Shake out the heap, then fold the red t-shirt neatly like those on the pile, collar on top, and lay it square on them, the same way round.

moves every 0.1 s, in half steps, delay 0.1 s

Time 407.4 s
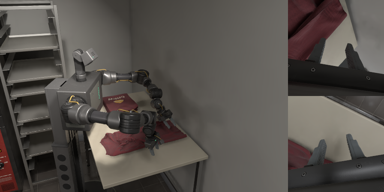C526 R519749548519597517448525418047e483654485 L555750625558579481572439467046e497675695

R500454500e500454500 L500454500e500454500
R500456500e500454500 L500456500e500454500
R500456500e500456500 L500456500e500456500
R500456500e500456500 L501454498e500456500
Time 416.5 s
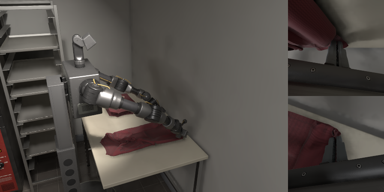C526 R579774629538572559584500446004e514684557 L554774682566573481527500596002e453694693

hold
hold
R496498499498500501500 L496496499502502501500
R492488498496498501500 L493486496503504503500
R489476495494494498500 L491474495505506504500
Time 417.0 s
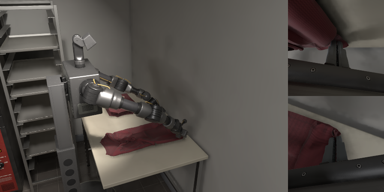C526 R578773629538572558584499446004e515683556 L553773681565573481528499596002e452694695

R487468494492494498500 L489466495508506502500
R489470495494496498500 L490472497506506502495e494480532
R492480498496496499500 L492482498504504501500
L499492498
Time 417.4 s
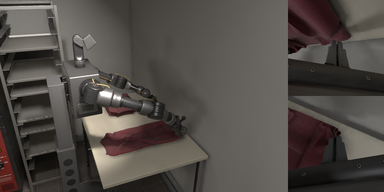C526 R576767628537574556586496449004e518676552 L552767681563575482532496595001e451691702

R502498501
hold
hold
hold
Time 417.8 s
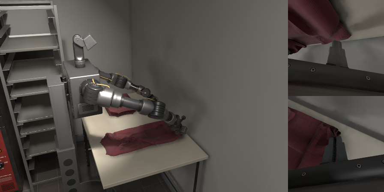C526 R576767628536574556587495450004e519675552 L552767680563575482532495595000e451690703

hold
hold
L501500504498492499530
L501500509497486497540
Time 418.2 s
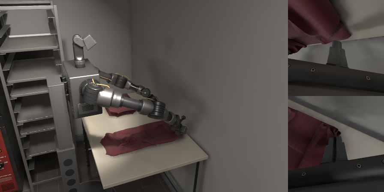C526 R576767628536574556587495450004e519675552 L552767680563575482532495595000e451690703

L503500511495482496540
L505502512492480498540
L505506510487482500529
L506512508483486501500
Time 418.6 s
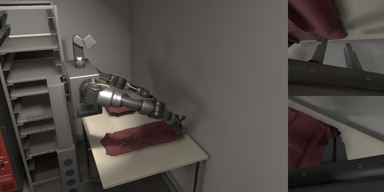C526 R576767628536574556587495450004e519675552 L552767683566574487520499598039e449692703

L504516507487492500500
L503520505
L501522502
L500522500
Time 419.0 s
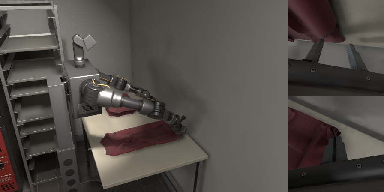C526 R576767628536574556587495450004e519675552 L554771684567573485514507599054e450694700

L500518500
L501512498
L499508502
hold
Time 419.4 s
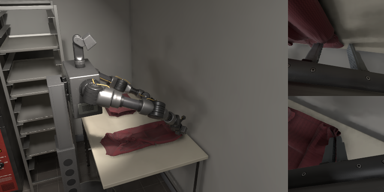C526 R576767628536574556587495450004e519675552 L554774684567573485514507599054e451695696

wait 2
L501504498500500500490
L500504494500500500479
L499504491
L499504489499500502471
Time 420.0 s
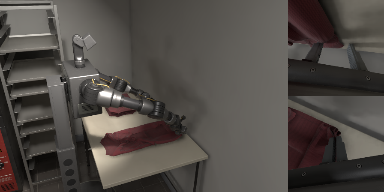C526 R576767628536574556587495450004e519675552 L554774684567572486514507599050e451695696

L497504495501500502500
L497504495502500501490
L498506493
L497506495499500502494
